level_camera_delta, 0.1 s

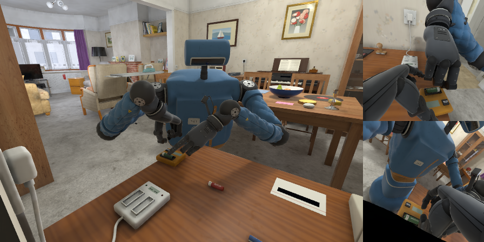R -50 282 571, 0 100 0, 68 0 73, 3, tips 17 32 107, 25 60 109, 6 44 75, -13 40 66. L -4 304 569, -58 73 36, 47 -6 88, 71, tips 17 13 122, 29 -105 124, 6 -44 75, -13 -40 67. Camera 1108, 0 33 94, 100 1 0

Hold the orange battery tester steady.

R500516500500500500501t500500500i501500500m500500500r500500500 L500522499500500500500t500500500i500500500m500500500r500500500
